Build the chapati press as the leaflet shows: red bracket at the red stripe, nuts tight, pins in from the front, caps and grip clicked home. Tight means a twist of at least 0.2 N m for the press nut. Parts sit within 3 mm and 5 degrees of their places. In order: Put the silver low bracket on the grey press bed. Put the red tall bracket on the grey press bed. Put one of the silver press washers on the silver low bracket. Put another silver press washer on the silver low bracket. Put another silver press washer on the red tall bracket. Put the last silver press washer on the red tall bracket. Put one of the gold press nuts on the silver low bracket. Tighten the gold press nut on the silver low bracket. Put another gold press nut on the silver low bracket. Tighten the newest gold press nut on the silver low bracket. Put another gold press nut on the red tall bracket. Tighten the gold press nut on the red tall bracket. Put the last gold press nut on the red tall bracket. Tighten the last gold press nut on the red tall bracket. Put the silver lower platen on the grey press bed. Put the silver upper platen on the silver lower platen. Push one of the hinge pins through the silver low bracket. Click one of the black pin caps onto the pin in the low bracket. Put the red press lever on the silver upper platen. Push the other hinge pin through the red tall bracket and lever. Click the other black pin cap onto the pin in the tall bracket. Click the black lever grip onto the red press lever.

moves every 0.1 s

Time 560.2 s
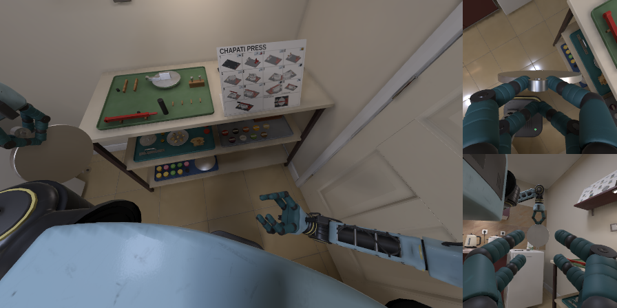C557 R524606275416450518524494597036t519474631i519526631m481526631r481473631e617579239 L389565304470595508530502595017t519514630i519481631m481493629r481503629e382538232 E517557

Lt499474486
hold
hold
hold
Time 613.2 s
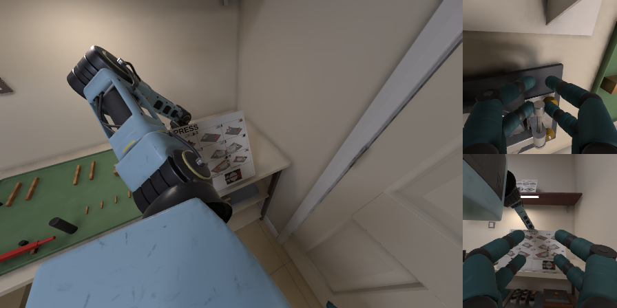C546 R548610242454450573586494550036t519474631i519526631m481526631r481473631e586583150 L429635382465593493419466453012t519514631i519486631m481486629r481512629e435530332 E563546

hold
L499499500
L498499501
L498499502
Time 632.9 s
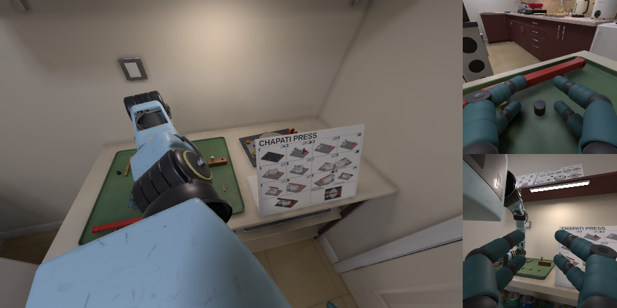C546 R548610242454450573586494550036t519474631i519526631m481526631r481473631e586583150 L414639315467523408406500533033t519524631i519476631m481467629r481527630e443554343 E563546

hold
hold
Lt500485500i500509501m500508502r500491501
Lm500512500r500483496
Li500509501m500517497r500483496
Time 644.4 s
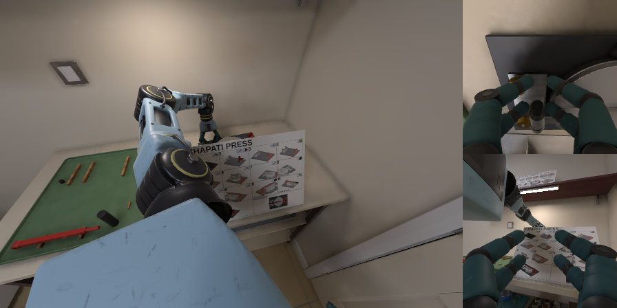C546 R548610242454450573586494550036t519474631i519526631m481526631r481473631e586583150 L473636401507597479596500530019t519518631i519483631m481475629r481517628e448553345 E563546

Li500493500m500494503r500506503
Lt500502500m500502502r500502502
Li500496501m500506501
Lm500506501
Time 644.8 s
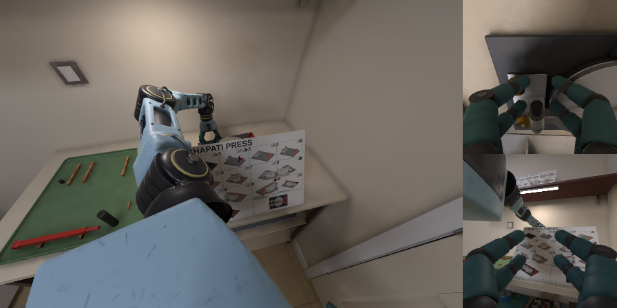C546 R548610242454450573586494550036t519474631i519526631m481526631r481473631e586583150 L473636401507597479596500529026t519522631i519480631m481475631r481521631e448553345 E563546

Li500496501m500504500r500501500
hold
Li500496501
Li500495501
hold
L499492499t500511500i500482500m500489500r500511500
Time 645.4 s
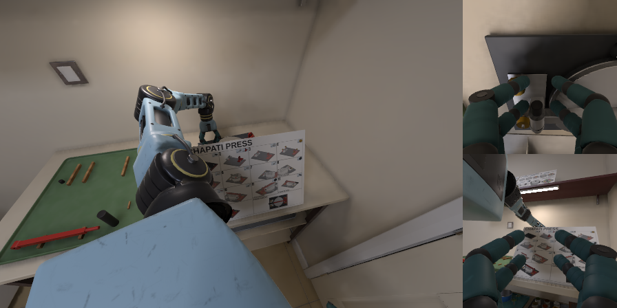C546 R548610242454450573586494550036t519474631i519526631m481526631r481473631e586583150 L473636401507597479596500529026t519522631i519480631m481478631r481522631e448553345 E563546

L499480498t500523500i500466498m500477500r500523500
L499472497500505500500t500525500i500459496m500475500r500525500
L499473494500514500500i500474498
L500480492500524500500i500495500
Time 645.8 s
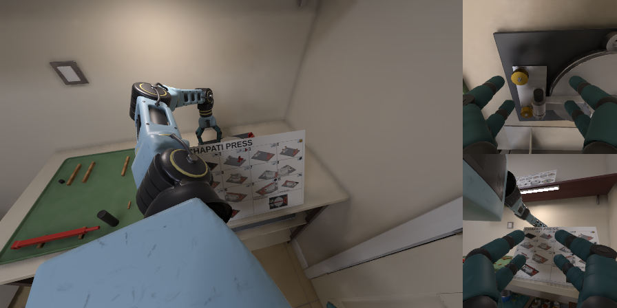C546 R548610242454449573586494550036t519474631i519526631m481526631r481473631e586583150 L472629401506598479597500524086t519546632i519445629m481455632r481545631e446550344 E563546

L500489490500532500500i500506502
L499493490500536500500
L498495488500539500500
L498496488500540499500
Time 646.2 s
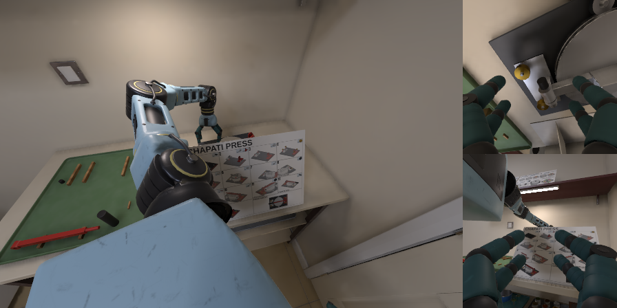C546 R548610242454450573586494550036t519474631i519526631m481526631r481473631e586583150 L472626398497598478599500485083t519549632i519450631m481452631r481548631e444548343 E563546

L498496487500540499500
L498496487500540500500i500501500
L499496487501540500500e491496495
L499496487501540500500
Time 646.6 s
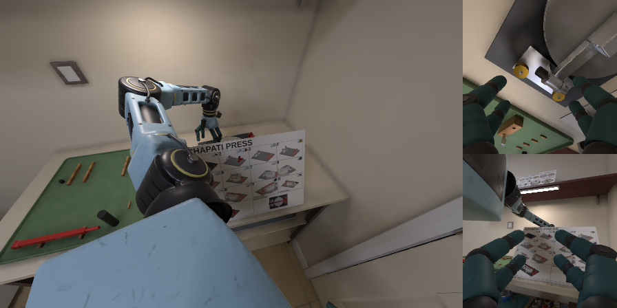C546 R548610242454449573586494550036t519474631i519526631m481526631r481473631e586583150 L471625394488598482581500442082t519549632i519451631m481452631r481548631e441546342 E563546

L499496487500540500500
L498496487500540500500
L498496487500540500500
L498497489500533500500
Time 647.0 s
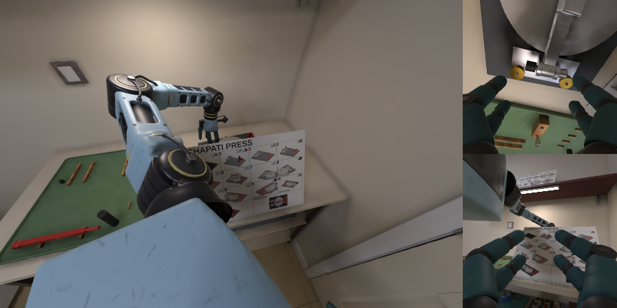C546 R548610242454449573586494550036t519474631i519526631m481526631r481473631e586583150 L471624391481598490546500411082t519549632i519451631m481452631r481548631e438543339 E563546

L498498493500521500500
hold
hold
L500499499
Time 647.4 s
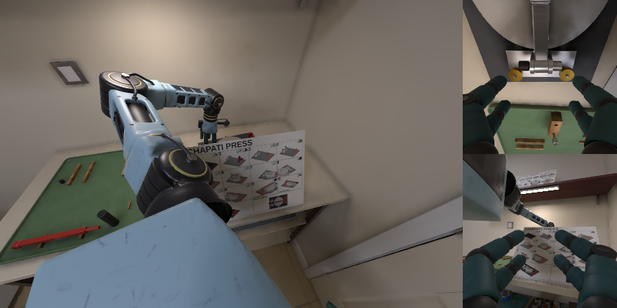C546 R548610242454450573586494550036t519474631i519526631m481526631r481473631e586583150 L471624389480598494529500404082t519549632i519451631m481452631r481548631e436542337 E563546

hold
L500501498
L500511499
L501522499500500499500
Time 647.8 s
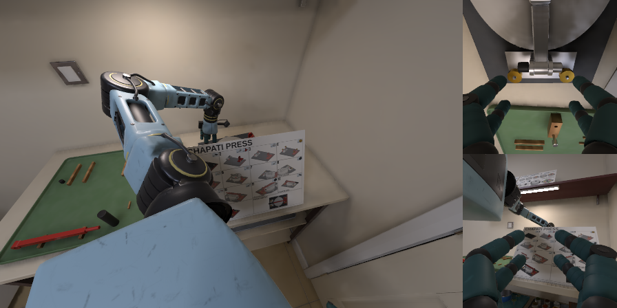C546 R548610242454450573586494550036t519474631i519526631m481526631r481473631e586583150 L471626389480598494529500404082t519549632i519451631m481452631r481548631e437542338 E563546

L501526499
L501523499
L500514499
L499506498
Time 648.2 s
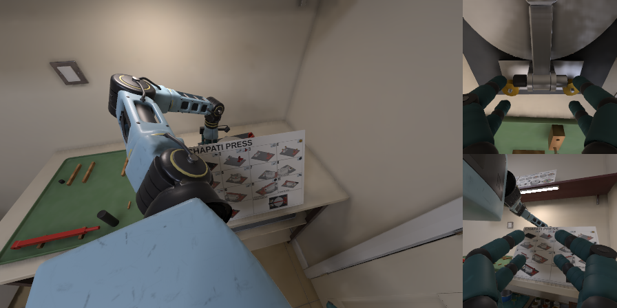C546 R548610242454450573586494550036t519474631i519526631m481526631r481473631e586583150 L471633389480598494529500404082t519549632i519451631m481452631r481548631e439544339 E563546

hold
L500499498500500500500
L500499499
hold
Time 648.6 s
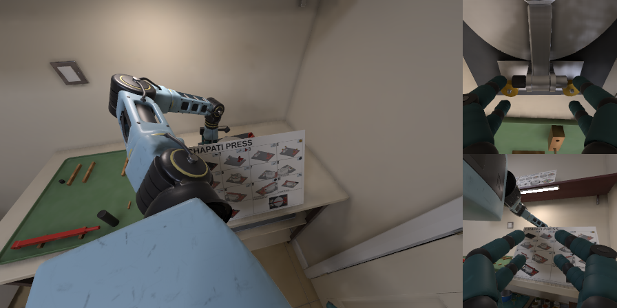C546 R548610242454450573586494550036t519474631i519526631m481526631r481473631e586583150 L471633389480598494529500404082t519549632i519451631m481452631r481548631e439544340 E563546

hold
Lt500489500i500512500m500511500r500488500
hold
Lt500490500i500512500m500511500r500488500
Lt500498500i500505500m500505500r500495500
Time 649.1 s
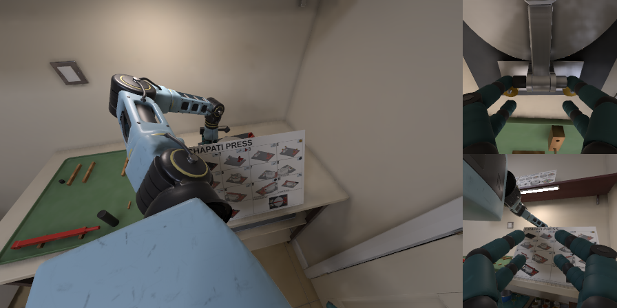C546 R548610242454450573586494550036t519474631i519526631m481526631r481473631e586583150 L471633389480598494529500404063t519539632i519460631m481461631r481538631e439544340 E563546

Lt500487498i500520497m500520497r500480497
Lt500475494i500537489m500536489r500465489
Lt500467490i500548481m500545481r500456481
Lt500497500i500504500m500489502r500512502
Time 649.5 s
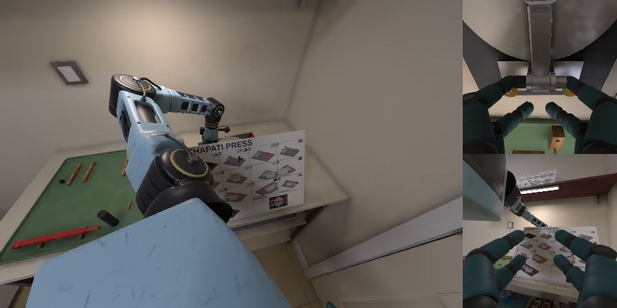C546 R548610242454450573586494550036t519474631i519526631m481526631r481473631e586583150 L471633389480598494529500404057t519536631i519463631m481492624r481508624e439544340 E563546

Lt500497500r500526507
Li500504501
Lt500495500i500506500
Lt500494500i500507500
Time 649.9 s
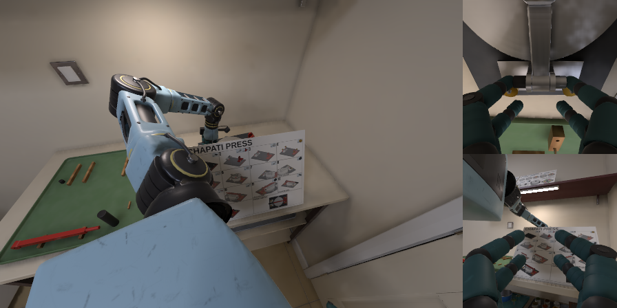C546 R548610242454450573586494550036t519474631i519526631m481526631r481473631e586583150 L471633389480598494529500404060t519538631i519462632m481468631r481532631e439544340 E563546

Lt500493500i500508499
Lt500492500i500509499
Lt500501501i500501500m500491500r500509501
Lt500504500i500498500m500490500r500510500
Lt500505500i500497500r500509500
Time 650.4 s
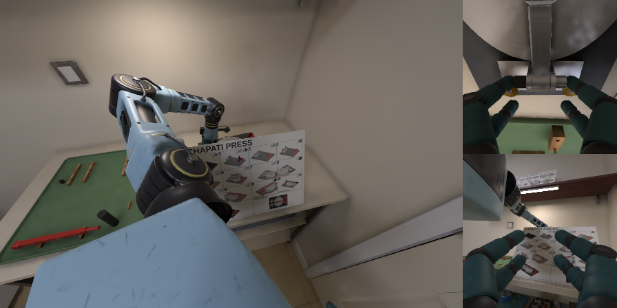C546 R548610242454450573586494550036t519474631i519526631m481526631r481473631e586583150 L471633389480598494529500404062t519539632i519461631m481461631r481539631e439544340 E563546

Li500496500
Lt500503500i500496500
Li500496500
hold
hold
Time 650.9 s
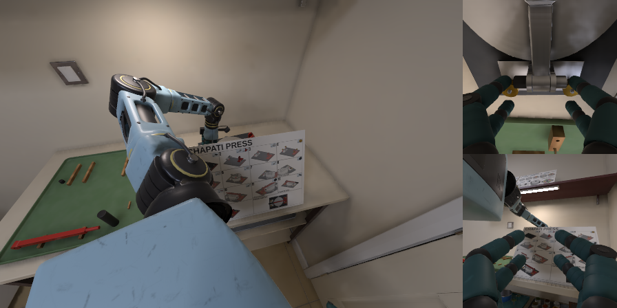C546 R548610242454450573586494550036t519474631i519526631m481526631r481473631e586583150 L471633389480598494529500404071t519544632i519456631m481457631r481544631e439544340 E563546

L499481499t500495500i500505500m500505500r500494500
L499463499t500489500i500511500m500511500r500488500
L499448499m500511500r500488500e487489488
L499446498t500489500i500511500m500511500r500488500e488492489
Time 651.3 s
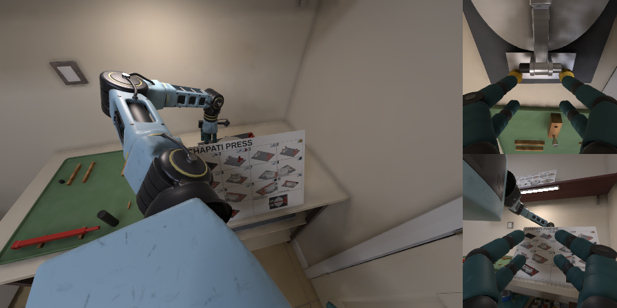C546 R548610242454449573586494550036t519474631i519526631m481526631r481473631e586583150 L471622389481598494529500404053t519534632i519465632m481466631r481534631e437541337 E563546

L499461498t500496499i500505499m500505499r500495499
L499479499t500486496i500521495m500521495r500479495
Lt500495499i500506499m500506499r500494499
Lt500484496i500522494m500522494r500478494
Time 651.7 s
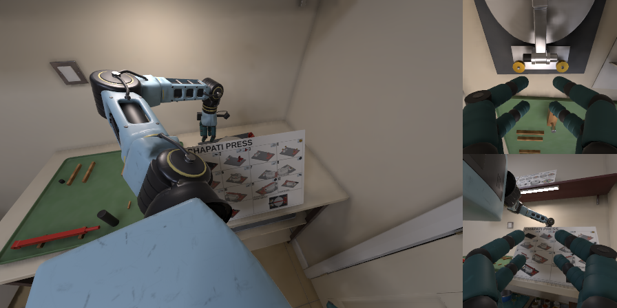C546 R548610242454450573586494550036t519474631i519526631m481526631r481473631e586583150 L471614389481598494529500404029t519523630i519478629m481479629r481520629e435540336 E563546

Lt500503502i500495502m500495502r500506502
hold
L499498498m500489503
hold
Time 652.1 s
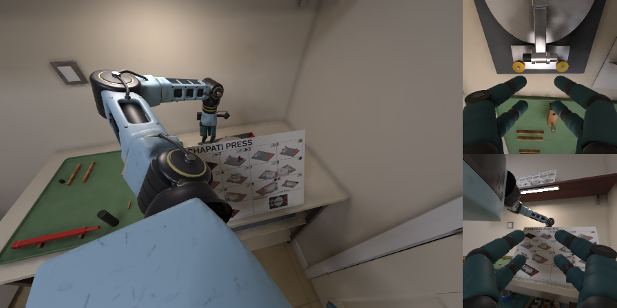C546 R548610242454450573586494550036t519474631i519526631m481526631r481473631e586583150 L471614389480598494529500404035t519526631i519475631m481475631r481525631e435540336 E563546

B497501500
B492502500
B486504500
B481505500
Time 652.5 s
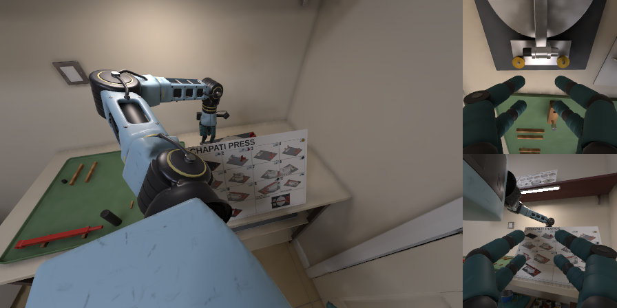C546 R548610242454449573586495550036t519474631i519526631m481526631r481473631e586583150 L470614389480598494529500404036t519526631i519474631m481474631r481526631e435540335 E563546

B475507500
B469509500
B464510500
B459511500
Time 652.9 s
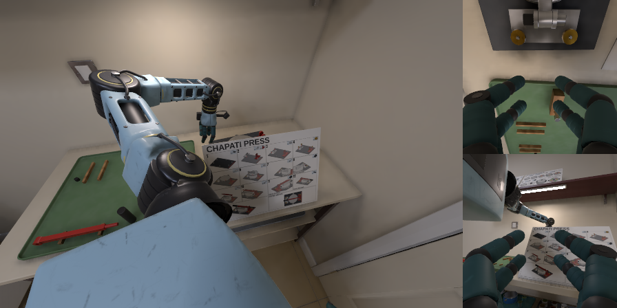C546 R548610242454450573586494550036t519474631i519526631m481526631r481473631e588583150 L470614389480598494529500404036t519526631i519474631m481474631r481526631e436540336 E563546

B454513500
B450514500
B446515500
B442516500
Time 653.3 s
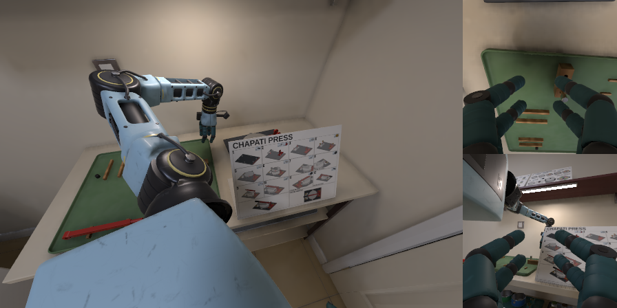C546 R548610242454450573586494550036t519474631i519526631m481526631r481473631e589583150 L471614389480598494529500404036t519526631i519474631m481474631r481526631e437540336 E563546

B438518500
B434518500
B432519500
B430520499
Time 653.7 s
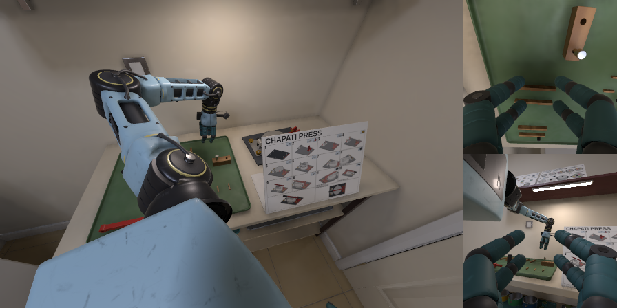C546 R548610242454450573586494550036t519474631i519526631m481526631r481473631e590583150 L471614389480598494529500404036t519526631i519474631m481474631r481526631e438540336 E563546

B428521499
B426520500
B425520500
B424521500
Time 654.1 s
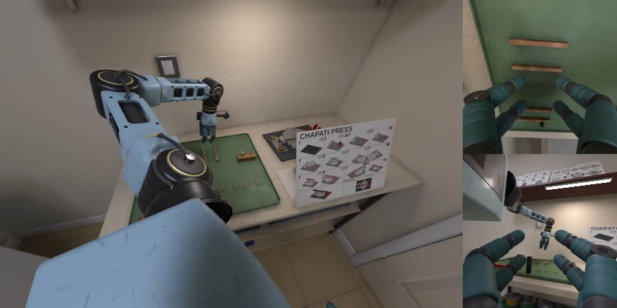C546 R548610242454450573586494550036t519474631i519526631m481526631r481473631e590583151 L471614389480598494529500404036t519526631i519474631m481474631r481526631e438540336 E563546

L500499498 B424521500
B425521500
B426521500
B427521500
